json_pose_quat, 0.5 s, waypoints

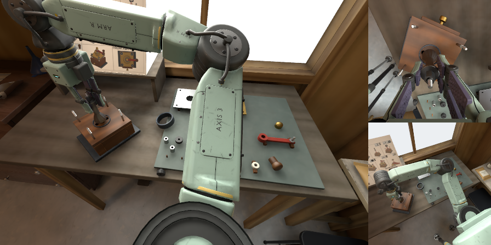R 562 335 157, 0 0 -100, 97 -25 0, 26. Base. Camera 234 10 486, 66 9 -75, 13 -99 0
{"arm": {"position": [0.562, 0.335, 0.157], "rotation": [0.002, 0.789, 0.614, -0.001], "gripper": 0.026}, "base": [0.000, 0.000, 0.000]}

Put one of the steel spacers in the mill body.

{"arm": {"position": [0.563, 0.335, 0.148], "rotation": [0.002, 0.789, 0.615, -0.002], "gripper": 0.042}}
